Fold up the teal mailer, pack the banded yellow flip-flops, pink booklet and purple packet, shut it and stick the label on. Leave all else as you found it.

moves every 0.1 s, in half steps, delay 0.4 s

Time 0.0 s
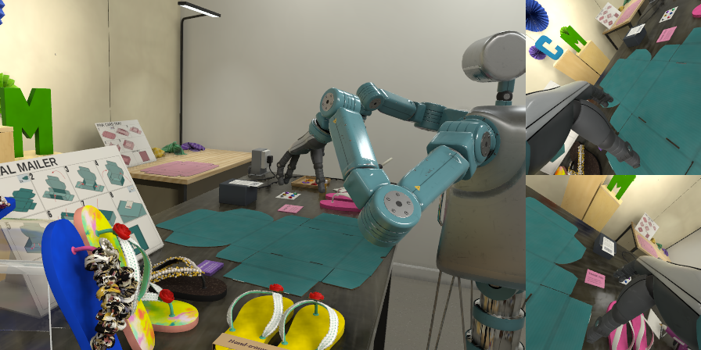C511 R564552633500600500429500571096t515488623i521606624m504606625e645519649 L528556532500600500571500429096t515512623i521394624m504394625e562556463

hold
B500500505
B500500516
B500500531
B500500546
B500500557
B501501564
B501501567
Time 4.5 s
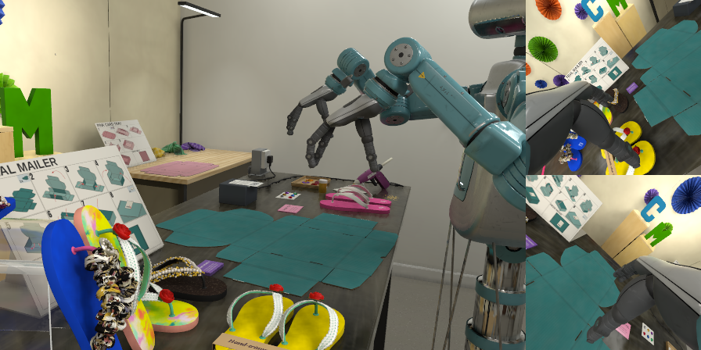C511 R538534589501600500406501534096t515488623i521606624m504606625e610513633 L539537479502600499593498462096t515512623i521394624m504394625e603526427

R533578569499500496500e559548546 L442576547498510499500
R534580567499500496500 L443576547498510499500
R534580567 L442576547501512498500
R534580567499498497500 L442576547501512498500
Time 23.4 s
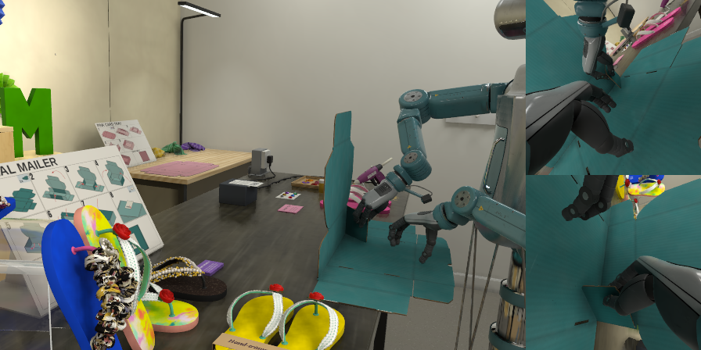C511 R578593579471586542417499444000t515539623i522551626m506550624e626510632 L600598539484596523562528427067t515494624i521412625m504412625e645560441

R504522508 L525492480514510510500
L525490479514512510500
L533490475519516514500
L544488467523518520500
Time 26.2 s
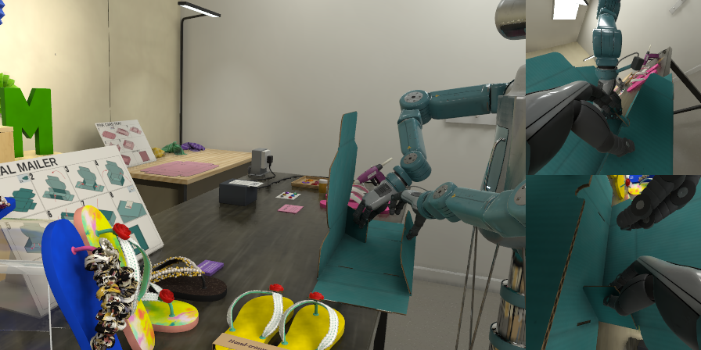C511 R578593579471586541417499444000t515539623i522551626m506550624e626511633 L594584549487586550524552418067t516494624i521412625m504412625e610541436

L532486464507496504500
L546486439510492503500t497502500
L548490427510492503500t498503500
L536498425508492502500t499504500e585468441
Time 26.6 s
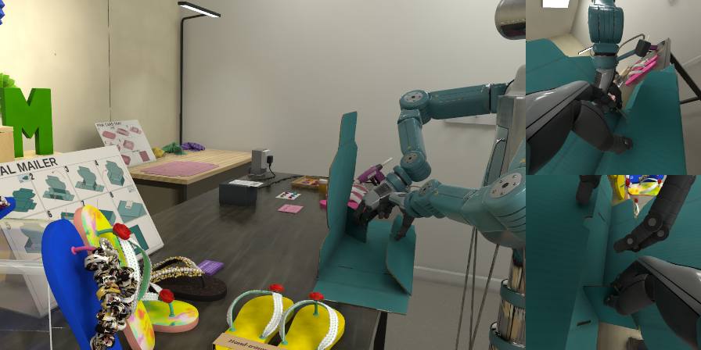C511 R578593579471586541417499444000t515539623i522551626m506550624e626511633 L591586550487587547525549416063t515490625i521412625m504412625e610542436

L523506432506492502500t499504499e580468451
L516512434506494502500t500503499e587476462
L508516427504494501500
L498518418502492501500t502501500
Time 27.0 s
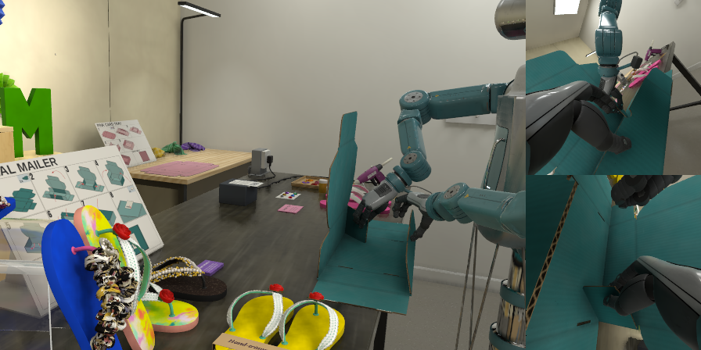C511 R578593579471586541417499444000t515539623i522551626m506550624e626511633 L600583538482584552528555421064t513491625i521412625m504412625e627537423

L484518411499490502500
L469512405497490501500e581480494
L453504414
L439494441500502500500
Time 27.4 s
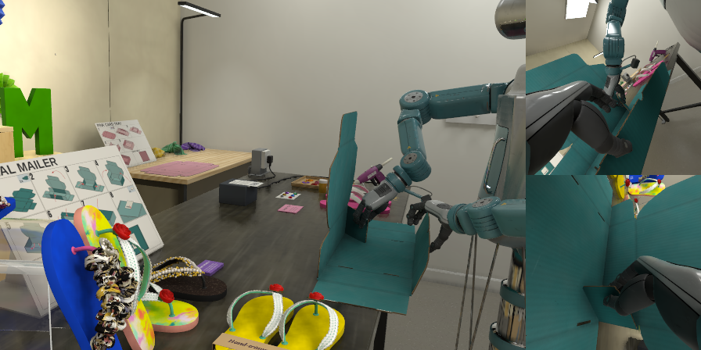C511 R578593579471586541417499444000t515539623i522551626m506550624e626511633 L603585520478581554532558425067t513494624i521412625m504412625e648533416

L430486483500510500500
L430480529500520500500
L441478561500526500500e382502510
L461484578500528500500e400520526
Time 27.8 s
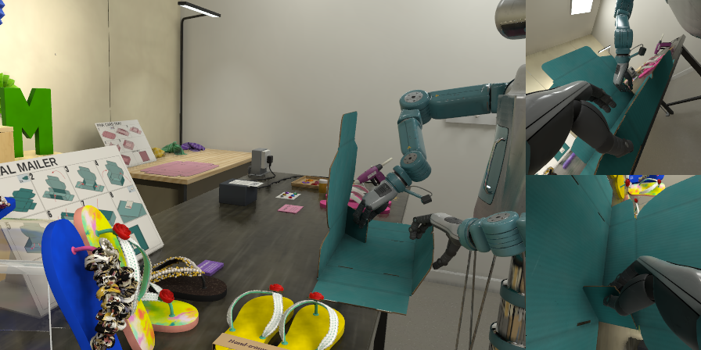C511 R578593579471586541417499444000t515539623i522551626m506550624e626511633 L596586504476582552534557425068t515495624i521412625m504412625e657529414

L484494585500528500500e424538537
L506502590500528500500t501497501e436544543
L525508587500526500500e451544543
L546514575500528500500e467538538
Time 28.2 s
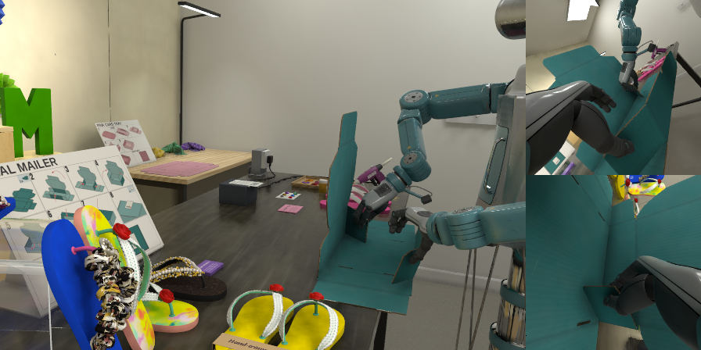C511 R578593579471586541417499444000t515539623i522551626m506550624e626511633 L584582511485582555522557421069t515496624i521412625m504412625e634530417

L559518560502526501500e482534532
L557518541502520501500t501498500
L543514524500514500500
L522508511501508498500
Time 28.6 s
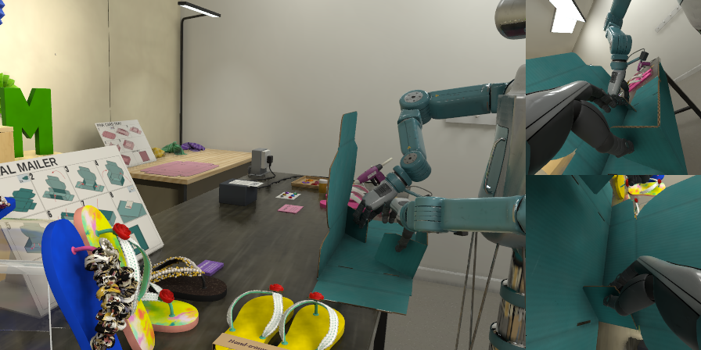C511 R578593579471586541417499444000t515539623i522551626m506550624e626511633 L587583529496582557506557418068t515495625i521412625m504412625e624539425

hold
hold
L497500501500500500500t501500500
hold
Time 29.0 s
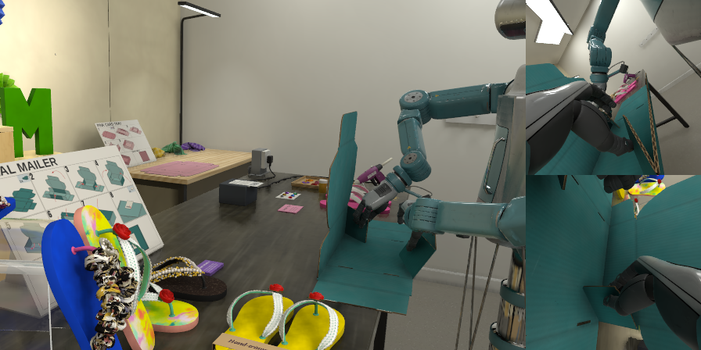C511 R578593579471586541417499444000t515539623i522551626m506550624e626511633 L598587536504582557494557418066t515493625i521412625m504412625e623542428

L494496498
L486480491500496500500t501501499
L474464482500490500500
L459448464500484500500t501501500
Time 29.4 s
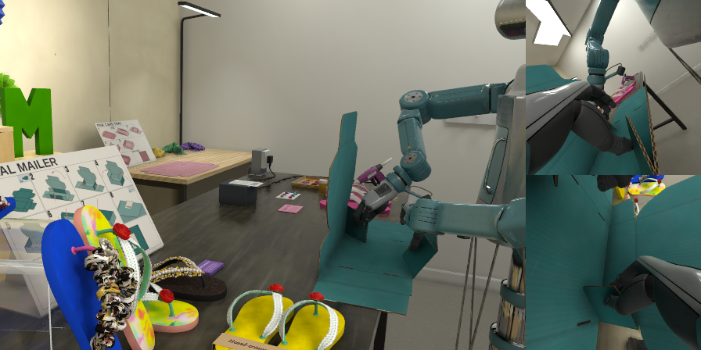C511 R578593579471586541417499444000t515539623i522551626m506550624e626511633 L598587537504582557494557418066t515493625i521412625m504412625e623543429

L448440452500480500500t500496500i500505500m500504500
L436438455503478499500t500493500i500506500m500505500
L426440469504476499500t500494500i500506500m500505500
L421438484506476502500t500496500i500504500m500505500
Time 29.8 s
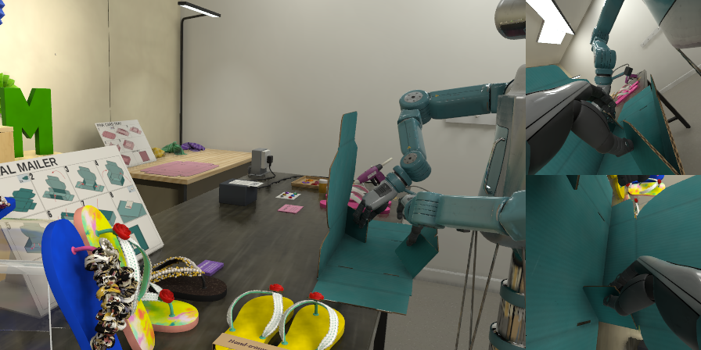C511 R578593579471586541417499444000t515539623i522551626m506550624e626511633 L593580532500582557499557418067t515494624i521412625m504412625e622536424

L423436499506478502500t500495500i500504500m500502500
L429432520506480502500t499500500i500501500
L438428537506482502500t499500500m500501500e454476515
L442428547506484502500t500501500e449482522
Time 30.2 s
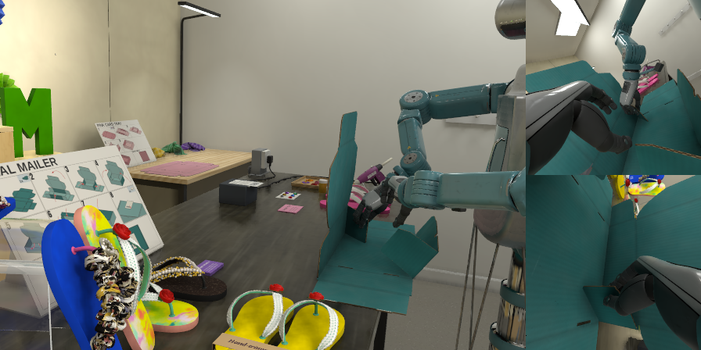C511 R578593579471586541417499444000t515539623i522551626m506550624e626511633 L576564525489580559515560421054t516488624i521419625m504418625e621526419

L441436549506486502500e449492530
L431454546504488501500
L421476540
L412498535502496501500
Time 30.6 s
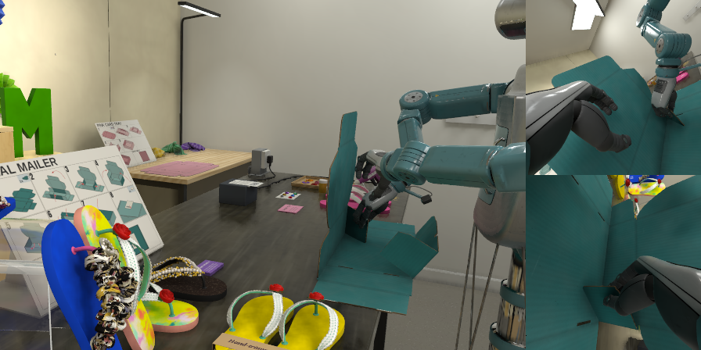C511 R578593579471586541417499444000t515539623i522551626m506550624e626511633 L564551531482578560522563425052t515487624i521420625m504419625e611521422

L413512532
L430518524
L449514518
L472510508m499498500
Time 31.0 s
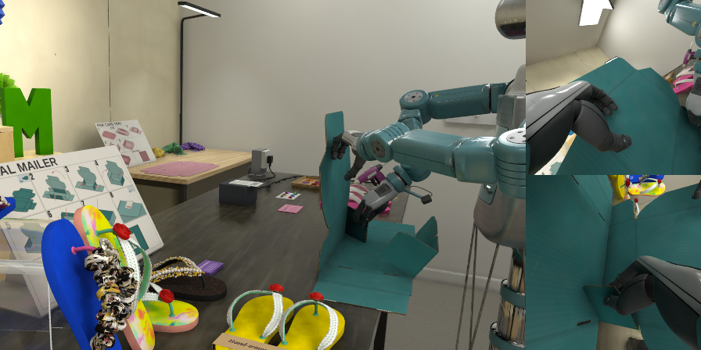C511 R578593579471586541417499444000t515539623i522551626m506550624e626511633 L548545540478577560526564428052t515487624i521420625m505421625e601526433

L489506503m499497501
L496502501
Lm499497501
hold
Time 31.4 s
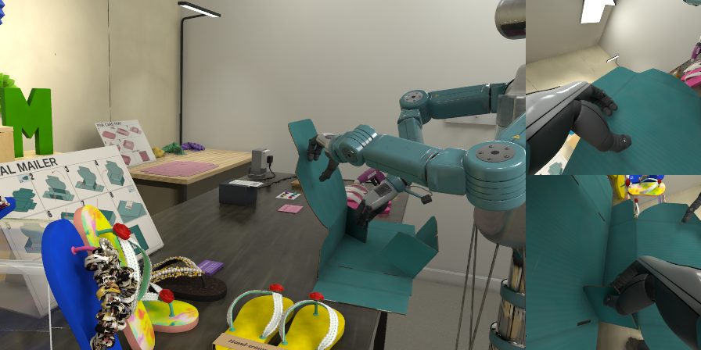C511 R578593579471586541417499444000t515539623i522551626m506550624e626511633 L538548544478576560526564428051t515487624i521420625m505421625e597531441

L505508491499502497500
L516518476499506497500
L531532453496508499500
L545544434492512498500
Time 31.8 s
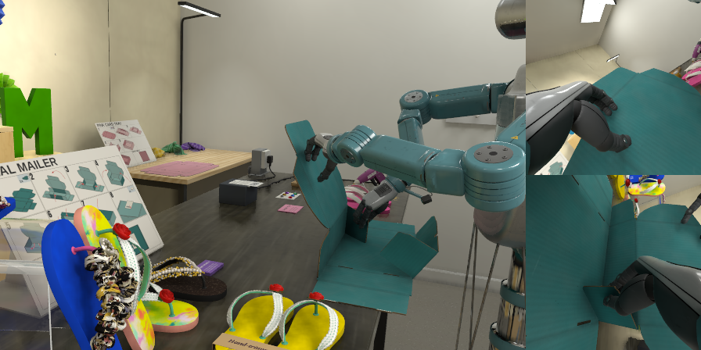C511 R578593579471586541417499444000t515539623i522551626m506550624e626511633 L538548544477576560526565428052t515487624i521420625m504419625e597531441

L543556423490514497500
L527562418490516497500m500501500
L509568417489516496500
L496572419487516496500
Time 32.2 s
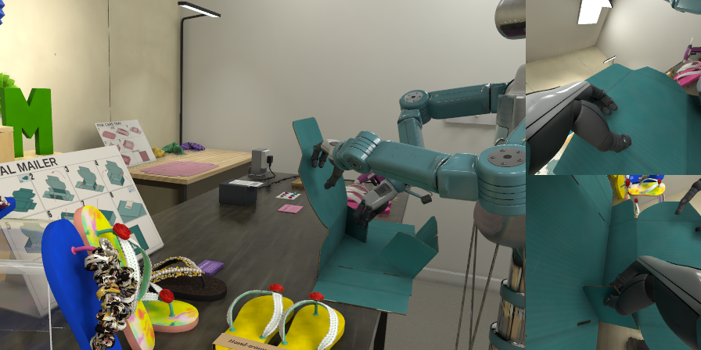C511 R578593579471586541417499444000t515539623i522551626m506550624e626511633 L544553535482578559523562425053t515487624i521420625m504418626e603532434

L485574420487516496500m500501499
L478574422487516496500
L460568440488512498500
L435562465490510499500
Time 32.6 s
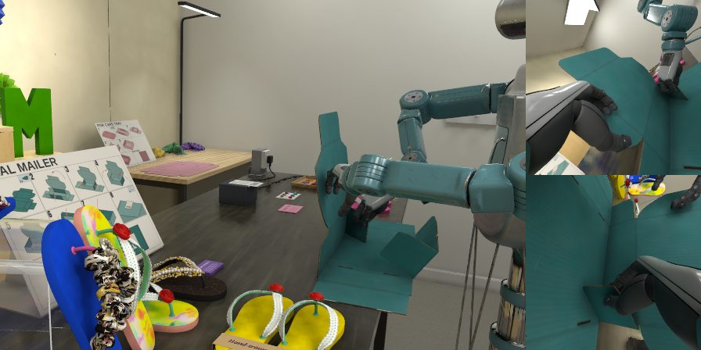C511 R578593579471586541417499444000t515539623i522551626m506550624e626511633 L548567517489583554515555418053t515487624i521420625m504418626e610533429

L438564491492506500500
L463570512
L507562511496500499500
L551542499
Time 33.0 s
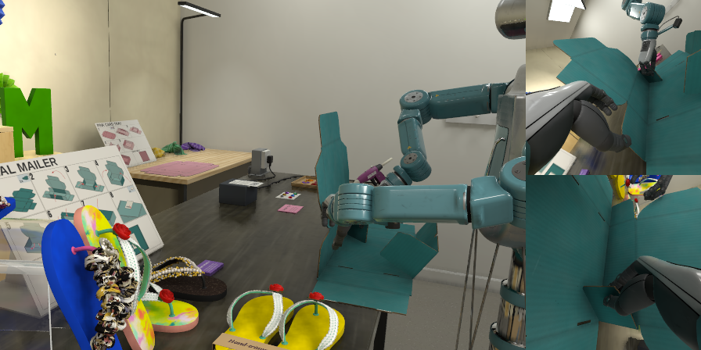C511 R578593579471586541417499444000t515539623i522551626m506550624e626511633 L540582504496587549507549413052t515487624i521420625m504419625e605537437

L577522495
L591510503e568500437
L589502523i500501500e558496449
L581500544
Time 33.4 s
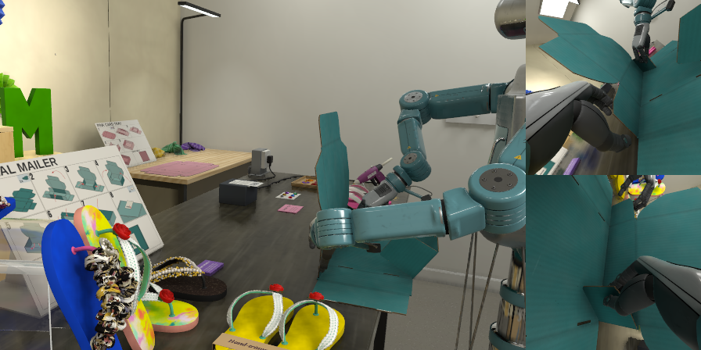C511 R578593579471586541417499444000t515539623i522551626m506550623e626511633 L541594505497588547507547412052t515487624i521419625m504419625e604542442

L562500565
L544502581
L522502593i502498501
L497500597i501499500m501498501
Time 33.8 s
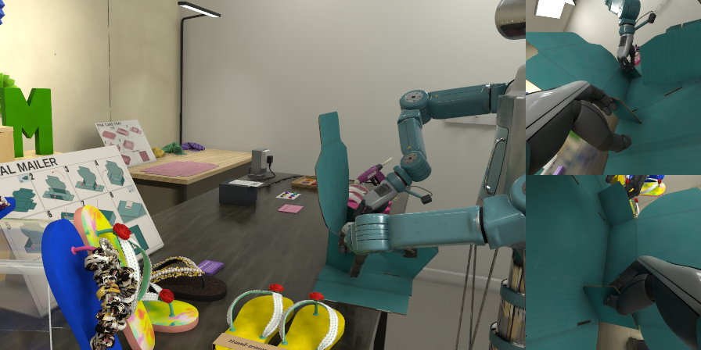C511 R578593579471586541417499444000t515539623i522551626m506550623e626511633 L559595509496588546507547412052t515487624i520420625m504419625e616541431

R503516503 L479500588m501496501
R501508503 L470500564
R501504503 L476500537m501497501
R501498503
